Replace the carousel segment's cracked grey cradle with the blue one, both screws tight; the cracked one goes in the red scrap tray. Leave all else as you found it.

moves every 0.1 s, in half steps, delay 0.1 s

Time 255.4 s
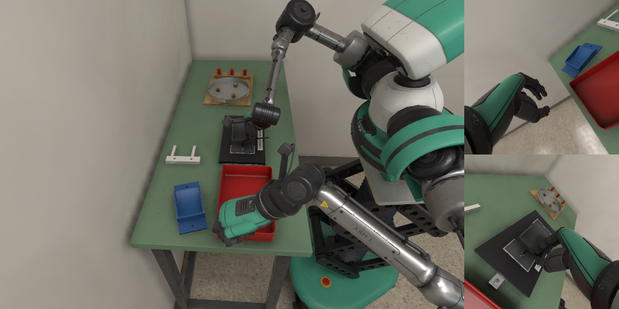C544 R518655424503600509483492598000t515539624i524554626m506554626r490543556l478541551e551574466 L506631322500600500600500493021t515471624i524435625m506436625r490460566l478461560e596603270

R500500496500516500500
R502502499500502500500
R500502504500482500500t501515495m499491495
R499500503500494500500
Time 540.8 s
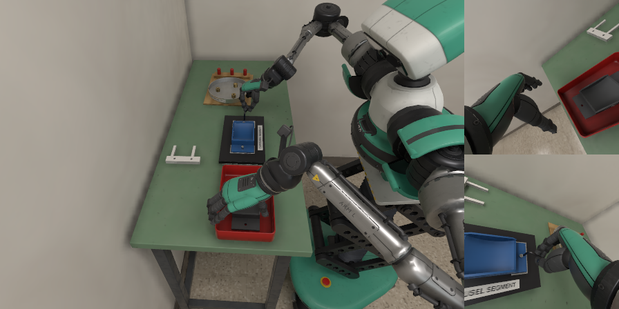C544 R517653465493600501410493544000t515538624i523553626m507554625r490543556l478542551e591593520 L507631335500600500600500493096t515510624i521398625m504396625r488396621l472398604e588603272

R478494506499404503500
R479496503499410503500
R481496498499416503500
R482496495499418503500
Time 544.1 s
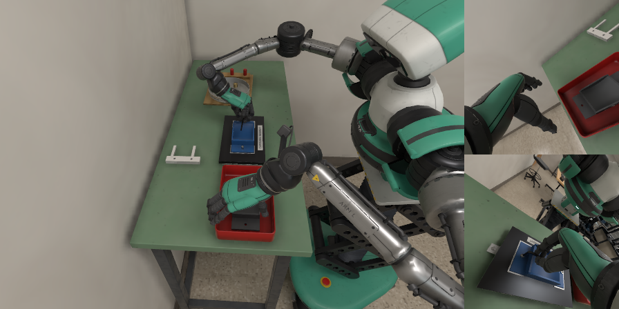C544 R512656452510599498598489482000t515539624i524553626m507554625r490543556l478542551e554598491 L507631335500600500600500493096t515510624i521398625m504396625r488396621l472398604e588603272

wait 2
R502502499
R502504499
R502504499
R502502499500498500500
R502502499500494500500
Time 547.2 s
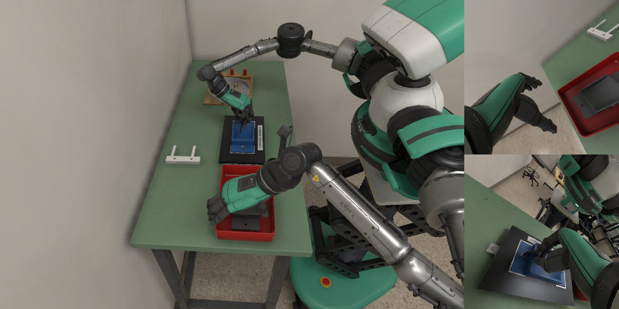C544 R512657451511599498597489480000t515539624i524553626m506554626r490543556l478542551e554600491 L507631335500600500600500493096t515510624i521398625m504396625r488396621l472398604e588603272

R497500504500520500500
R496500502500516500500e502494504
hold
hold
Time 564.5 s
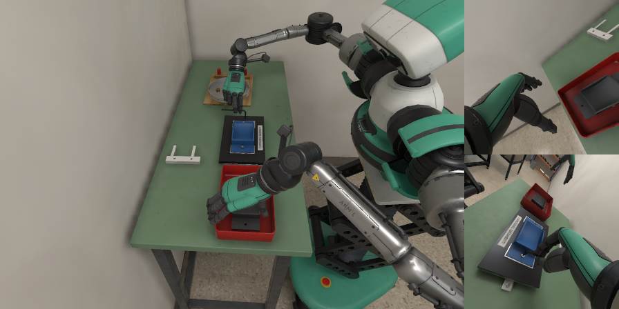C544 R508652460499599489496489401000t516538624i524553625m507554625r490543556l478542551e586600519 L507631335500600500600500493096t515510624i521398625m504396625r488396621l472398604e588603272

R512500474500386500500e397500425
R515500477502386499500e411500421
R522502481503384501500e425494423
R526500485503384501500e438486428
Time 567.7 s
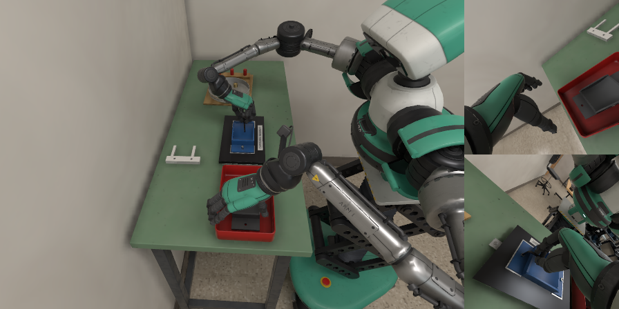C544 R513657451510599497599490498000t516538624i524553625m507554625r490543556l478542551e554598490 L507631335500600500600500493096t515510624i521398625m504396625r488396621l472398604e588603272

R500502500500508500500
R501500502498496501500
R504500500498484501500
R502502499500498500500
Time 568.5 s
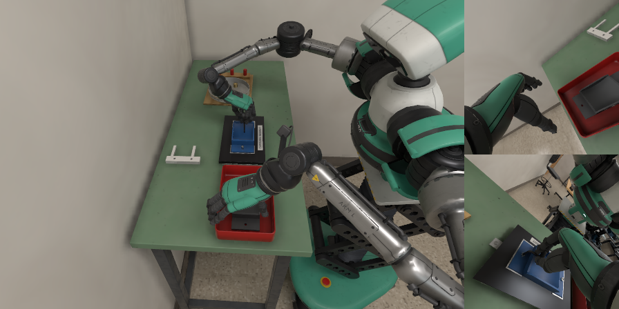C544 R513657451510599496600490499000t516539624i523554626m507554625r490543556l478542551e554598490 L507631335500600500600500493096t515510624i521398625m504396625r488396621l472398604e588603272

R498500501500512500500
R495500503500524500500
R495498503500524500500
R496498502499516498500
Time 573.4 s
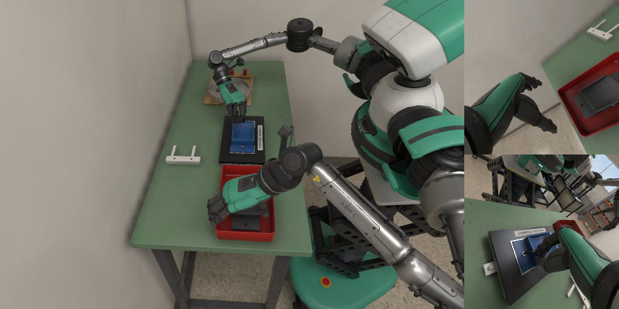C544 R507657455503599489559489420000t515540624i524554626m507555625r490543556l478542551e565600505 L507631335500600500600500493096t515510624i521398625m504396625r488396621l472398604e588603272

hold
hold
R495500509501508502500
R494500512501516502500
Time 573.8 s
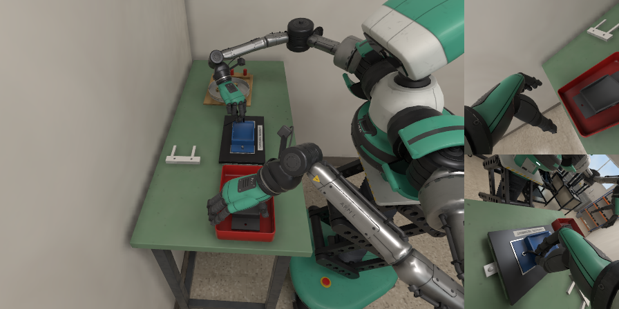C544 R507657455503599489557489419000t515540624i524554626m507555625r490543556l478542551e565600505 L507631335500600500600500493096t515510624i521398625m504396625r488396621l472398604e588603272

R494500512500518500500t502514495e512494512
R496500511500514500500
R495500509501508502500
hold
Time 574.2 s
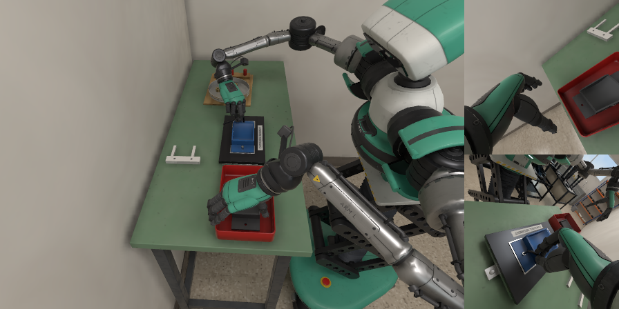C544 R507657456502599489548489413000t515540624i524555626m507556625r490543556l478542551e568600507 L507631335500600500600500493096t515510624i521398625m504396625r488396621l472398604e588603272

hold
R498500505500500500500
R499500503
R501500502500498500500
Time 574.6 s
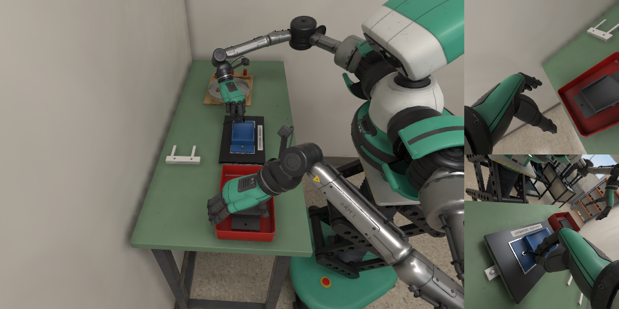C544 R507657456502599489547490413000t515540624i524555626m507556625r490543556l478542551e568600508 L507631335500600500600500493096t515510624i521398625m504396625r488396621l472398604e588603272

R500500500
R502502499500498500500
R502502499501496502500
R503500496501490502500
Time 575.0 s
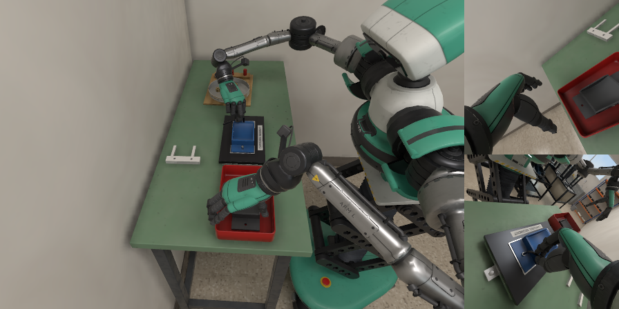C544 R507657455502599489548489413000t515540624i524554626m507555625r490543556l478542551e568600508 L507631335500600500600500493096t515510624i521398625m504396625r488396621l472398604e588603272

R505500496500484500500
R503502496500484500500t503515494i498491497
R503502496502488499500
hold
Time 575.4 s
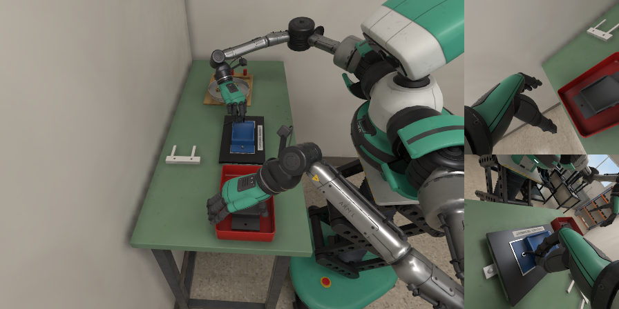C544 R508657455502599489556490418000t515539624i523553626m507554625r490543556l478542551e566600506 L507631335500600500600500493096t515510624i521398625m504396625r488396621l472398604e588603272

hold
hold
R502500499500492500500
R501500497500488500500
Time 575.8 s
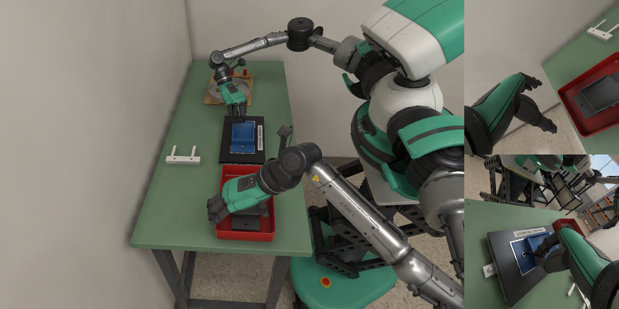C544 R508658454503599490558490419000t515538624i523553626m507553625r490543556l478542551e565600505 L507631335500600500600500493096t515510624i521398625m504396625r488396621l472398604e588603272

R500500500498504501500
R499500503498520501500
R501500502500506500500e504494503
R504500498500484500500
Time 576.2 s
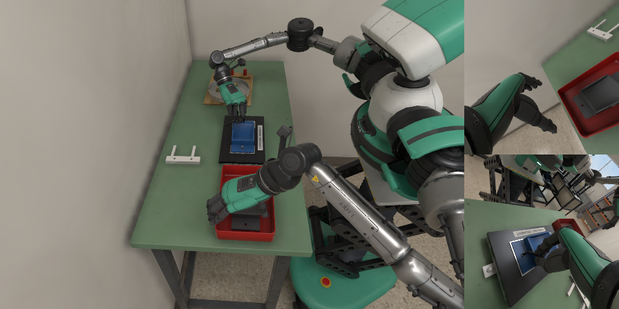C544 R508658454502599490556490418000t516538624i523553626m507553625r490543556l478542551e566600506 L506631335500600500600500493096t515510624i521398625m504396625r488396621l472398604e588603272

R501500497500494500500
R498498501500514500500i499493497
R499498503500508500500
R502496499500490500500
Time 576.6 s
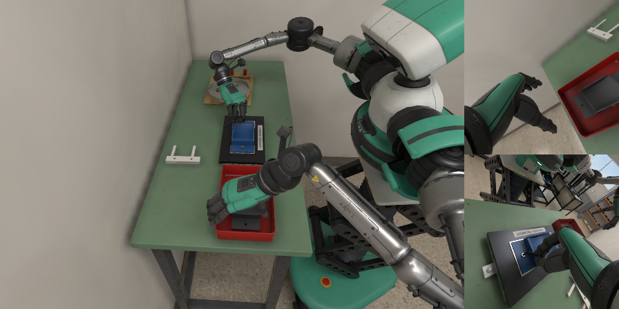C544 R508657454503599490557490418000t516538624i523553626m507553625r490543556l478542551e566600506 L506632335500600500600500493096t515510624i521398625m504396625r488396621l472398604e588603272

R501498497500492500500
R499498498500502500500
hold
hold
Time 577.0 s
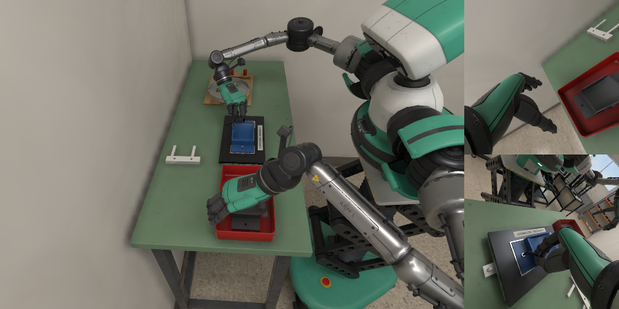C544 R508657454503599490559490420000t516538624i524553626m507553625r490543556l478542551e565600505 L506631335500600500600500493096t515510624i521398625m504396625r488396621l472398604e588603272

hold
R500500500
hold
R502498499500496500500
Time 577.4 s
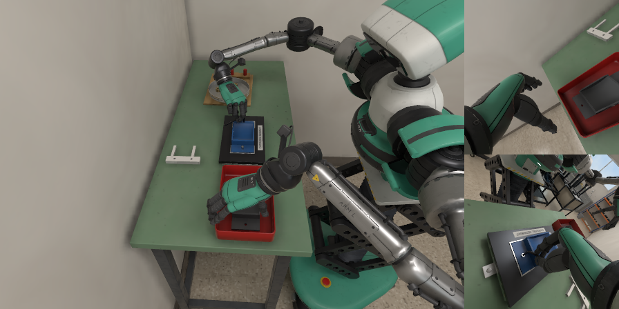C544 R508657454503599490559490420000t516538624i524553626m507553625r490543556l478542551e565600505 L507631335500600500600500493096t515510624i521398625m504396625r488396621l472398604e588603272

R502498499500492500500
R500498500500504500500
R498496501500516500500
R498496501498508501500
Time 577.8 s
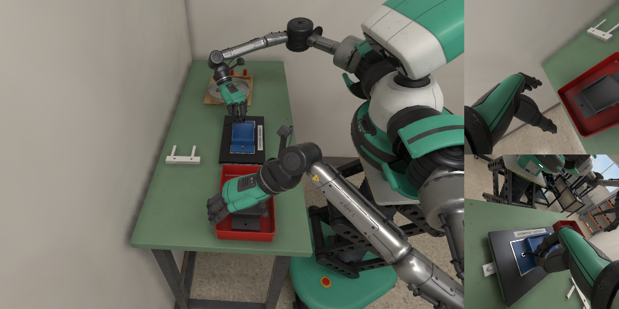C544 R508657454503599490559490420000t516538624i524553626m507553625r490543556l478542551e565600505 L507631335500600500600500493096t515510624i521398625m504396625r488396621l472398604e588603272

R502496499498492501500
R502498499500492500500
hold
R500500500500502500500t502516494m498492496
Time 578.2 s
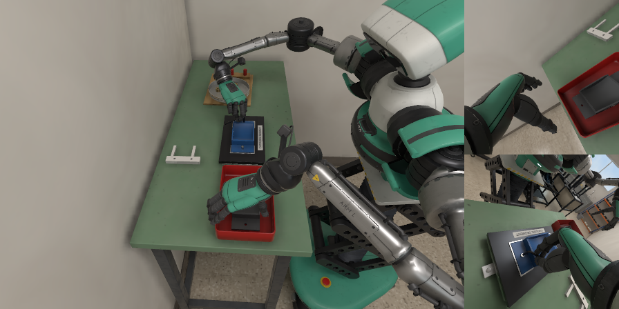C544 R508656454503599489559490420000t516538624i524553626m507553624r490543556l478542551e565600505 L507631335500600500600500493096t515510624i521398625m504396625r488396621l472398604e588603272

Re500494500
hold
R500498500
hold
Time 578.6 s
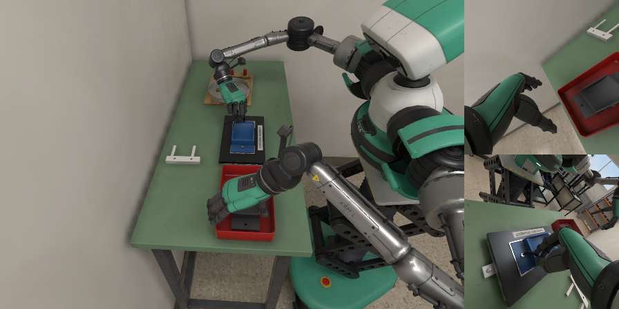C544 R508656454503599489558490419000t516538624i524553626m505553625r490543556l478542551e565599505 L507631335500600500600500493096t515510624i521398625m504396625r488396621l472398604e588603272

hold
R501496502
hold
R502494499
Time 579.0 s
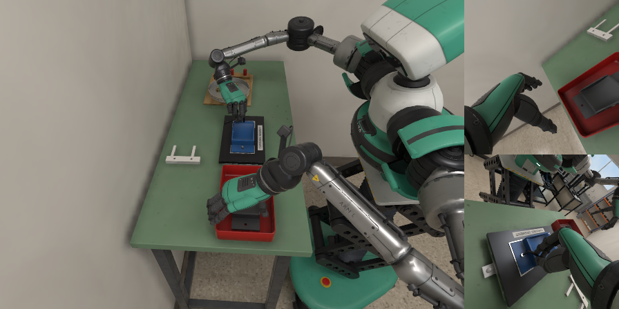C544 R508656454502599489558490420000t516538624i524553626m505553625r490543556l478542551e566599505 L507631335500600500600500493096t515510624i521398625m504396625r488396621l472398604e588603272

hold
hold
hold
R500484500
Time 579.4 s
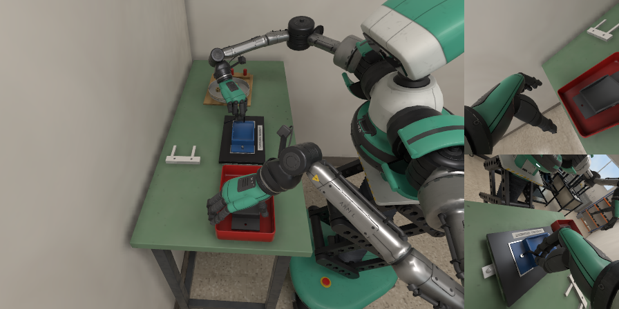C544 R508655454502599489558490420000t516538624i524553626m505553625r490543556l478542551e566599505 L507631335500600500600500493096t515510624i521398625m504396625r488396621l472398604e588603272

R500468496
R502464481500496500500
R506470462500490500500t501516494i498492497
R505482442502486499500e478486473
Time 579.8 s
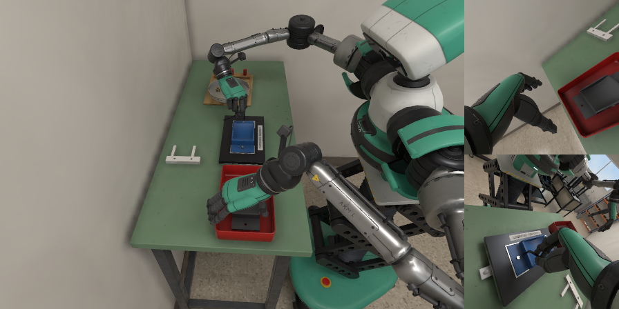C544 R508650453503599489559490420000t516538624i524553626m505553625r490543556l478542551e565598505 L507631335500600500600500493096t515510624i521398625m504396625r488396621l472398604e588603272

R504492431502486499500e469486464
R504498427500484500500
R507500428498484501500
R507500428500484500500
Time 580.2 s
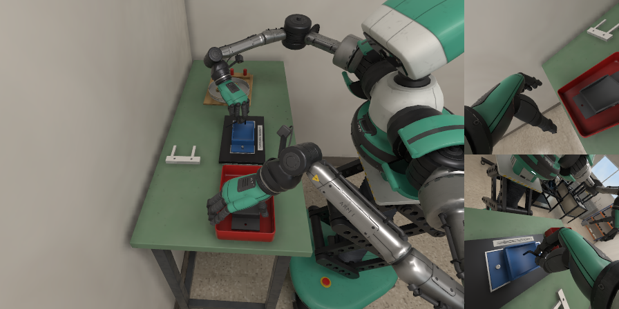C544 R509648439504599491568490427000t515538624i524553626m505553625r490543556l478542551e559595498 L507631335500600500600500493096t515510624i521398625m504396625r488396621l472398604e588603272

R505500429500484500500e468496451
R506504430500484500500e473496453
R506508439498484501500e474502455
R505514460498486501500
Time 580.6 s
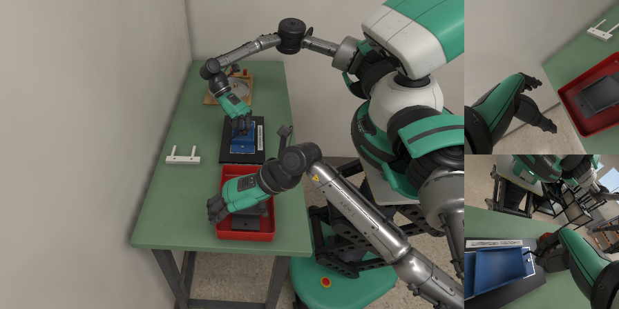C544 R510648423505599491576491436000t515538624i524553626m505553625r490543556l478542551e553595488 L507631335500600500600500493096t515510624i521398625m504396625r488396621l472398604e588603272

R503516483500490500500
R503510496500494500500
hold
hold
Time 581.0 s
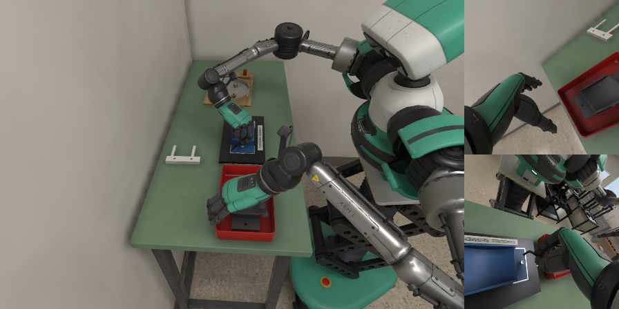C544 R511651418506599492581490442000t515538624i524553626m505553625r490543556l478542551e550597483 L507631335500600500600500493096t515510624i521398625m504396625r488396621l472398604e588603272

hold
R500500500
Rt501516494i497491497m500493497
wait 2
R488508499503498501500
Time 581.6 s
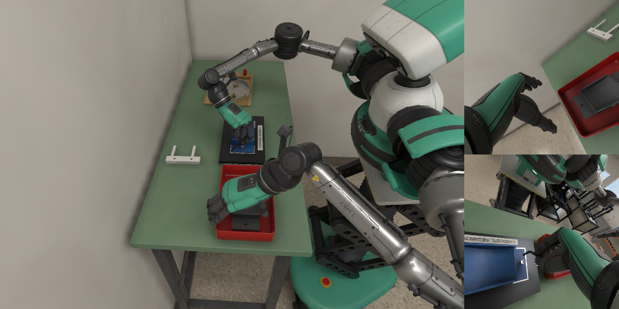C544 R511651418506599491581490442000t515538624i523553626m506554625r490543556l478542551e550597483 L507631335500600500600500493096t515510624i521398625m504396625r488396621l472398604e588603272

R477518498504498500500
R479516497504498500500
R488508497
hold
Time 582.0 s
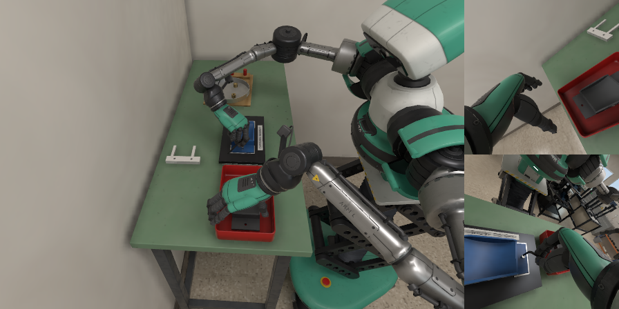C544 R507654418506600494582492443000t515538624i523553626m506554625r490543556l478542551e548598479 L507631335500600500600500493096t515510624i521398625m504396625r488396621l472398604e588603272

hold
hold
R500500500
hold
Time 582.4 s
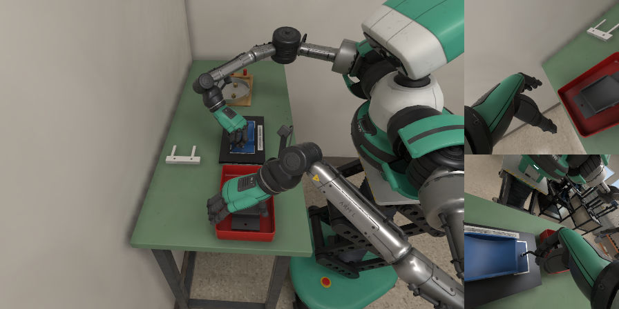C544 R507654417506600494582492443000t515538624i523553626m506554625r490543556l478542551e548598478 L507631335500600500600500493096t515510624i521398625m504396625r488396621l472398604e588603272

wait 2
R502500499
R501502497
R501504497
R499502498500502500500
R498500501500514500500
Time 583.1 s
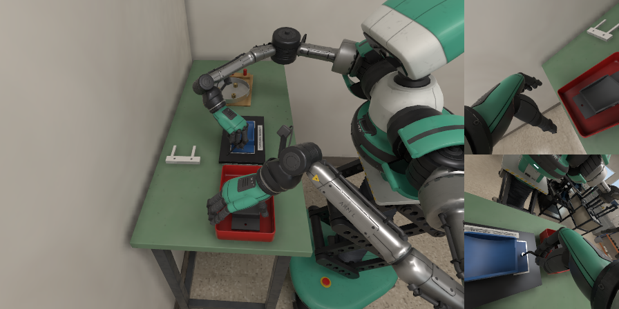C544 R507655417506600494582492443000t515539624i523553626m506554625r490543556l478542551e548599478 L507631335500600500600500493096t515510624i521398625m504396625r488396621l472398604e588603272

R495500507500528500500
R494500510500540500500e517494539
R494500510499548498500e523490547
R494498512499552498500e527492551
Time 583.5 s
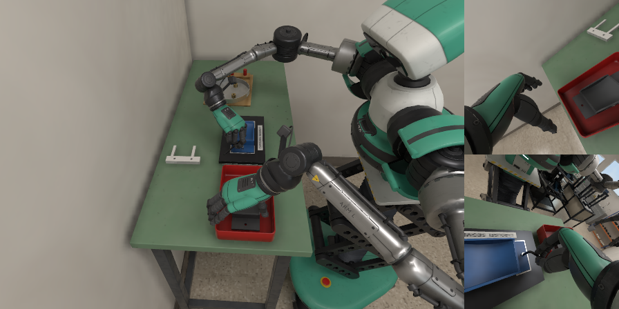C544 R506655418504600494570492429000t515539624i523553626m506554625r490543556l478542551e550598483 L507631335500600500600500493096t515510624i521398625m504396625r488396621l472398604e588603272

R493500512500554500500e530492552
R493498512498554501500
R497500512498552501500
R500498513500552500500
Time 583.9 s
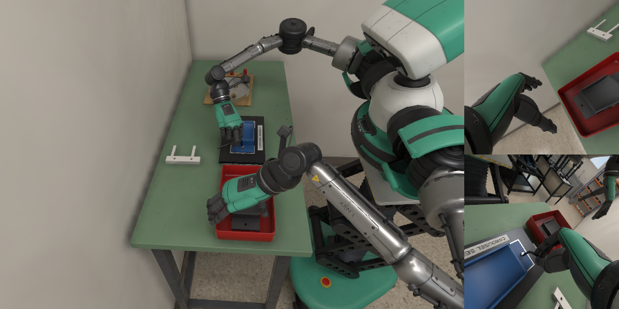C544 R504656420502600492537492407000t515539624i523553626m506554625r490543556l478542551e556597494 L507631335500600500600500493096t515510624i521398625m504396625r488396621l472398604e588603272

R500500513500554500500e538480542
R500500513498554501500
R502500513498552501500
R504502513500552500500
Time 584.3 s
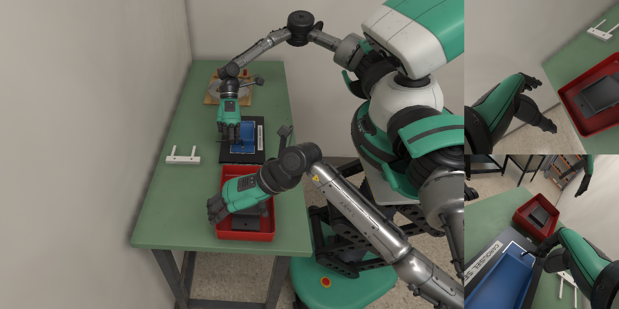C544 R503656423498600492498492400000t515539624i523553626m506554625r490543556l478542551e565593503 L507631335500600500600500493096t515510624i521398625m504396625r488396621l472398604e588603272

R504500513500554500500e535464521 Le498500501
R503500512500554500500e531458514
R505500511499552498500e528468513
R510500511499552498500e525474510
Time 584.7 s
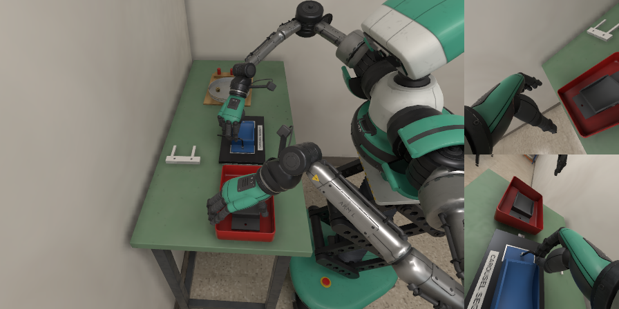C544 R504656426495600493459492409000t515539624i523553626m506554625r490543556l478542551e572587508 L507631335500600500600500493096t515510624i521398625m504396625r488396621l472398604e588603272

R510502511500554500500e523480511
R512500510500554500500e515496508
R511502508502554499500e507514510
R509500509502554499500
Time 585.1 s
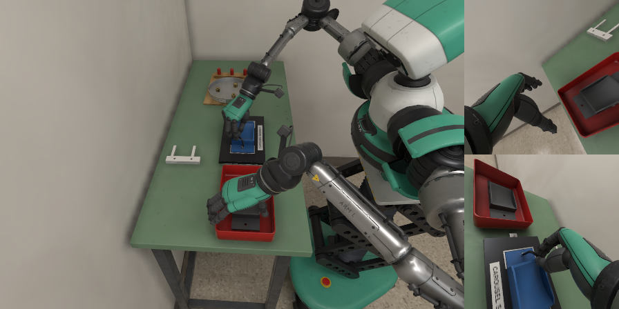C544 R506656428493600495427492432000t514539624i523553626m506554625r490543556l478542551e577583511 L507631335500600500600500493096t515510624i521398625m504396625r488396621l472398604e588603272

R508500507500550500500
R502500504498524501500
R497500499500494500500
R495500498500484500500
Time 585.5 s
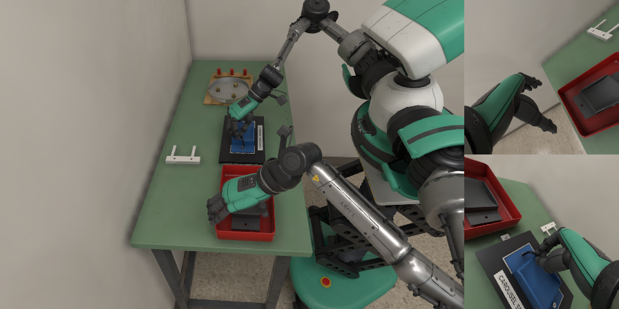C544 R508656429492600497410491457000t514539624i523553626m506554625r490543556l478542551e577585511 L507631335500600500600500493096t515510624i521398625m504396625r488396621l472398604e588603272

R496502497500488500500
R503502501502514499500
R511500504502538499500m500491495
R508500503500530500500
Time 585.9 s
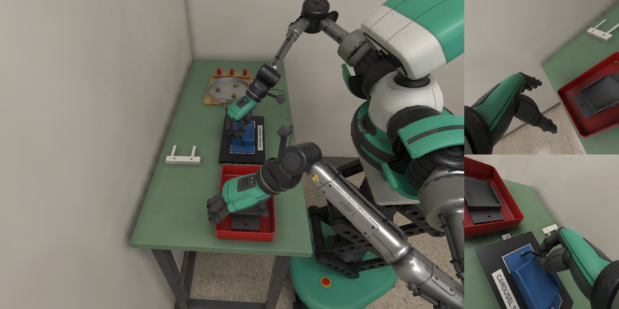C544 R507656429493600497411492454000t514539624i523553626m506554626r490543556l478542551e577585511 L507631335500600500600500493096t515510624i521398625m504396625r488396621l472398604e588603272

hold
R500500500500502500500
hold
hold
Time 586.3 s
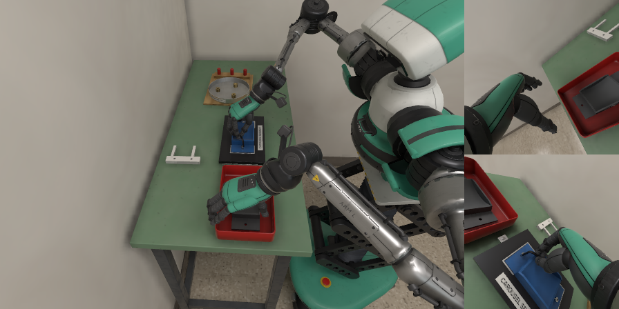C544 R508656430492600498406492467000t514539624i523553626m507554625r490543556l478542551e576586511 L507631335500600500600500493096t515510624i521398625m504396625r488396621l472398604e588603272

R496502497501484502500e502496499
R492502497501470502500
R493500499500468500500
R496500500500474500500
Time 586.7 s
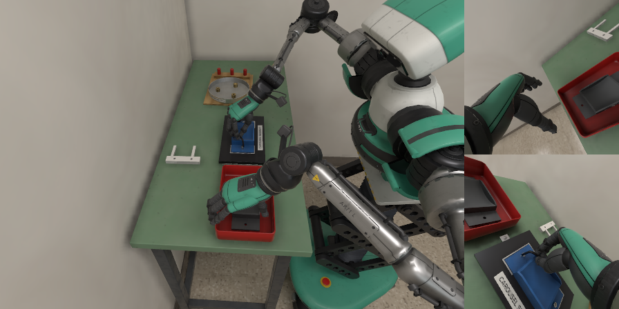C544 R507656429492600498410492457000t514539624i523553626m507554625r490543556l478542551e576585511 L507631335500600500600500493096t515510624i521398625m504396625r488396621l472398604e588603272

R498500501500494500500e500518504
R503500501500516500500
R508500503500530500500
R510498502500534500500
